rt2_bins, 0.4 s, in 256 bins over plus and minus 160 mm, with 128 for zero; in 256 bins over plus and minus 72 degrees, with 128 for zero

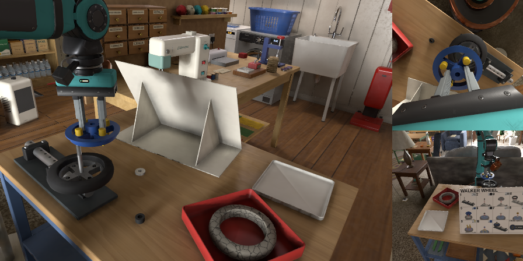R 417 237 206, 1 -1 -100, -93 38 -1, 31. Camera 337 -352 488, 45 77 -45, 88 -47 7

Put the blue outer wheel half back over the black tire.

0 115 133 119 128 128 128 255
